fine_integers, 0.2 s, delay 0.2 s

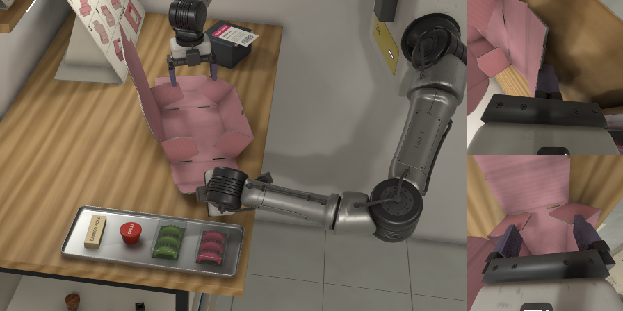R 552 -60 95, -10 0 -100, -99 -10 10, 92. L 525 322 20, 7 -70 -71, -7 71 -70, 0. Base. Camera 665 1615 1123, -11 -79 -60, -99 10 5
55161,-5987,9543,22786,-20605,-1081,9163,52514,32157,1961,-1446,28645,-11793,0,0,0,0

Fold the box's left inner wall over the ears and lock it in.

55931,-6224,7958,22857,-20623,-907,4714,52514,32183,1920,-1447,28649,-11789,38,13,-10,1
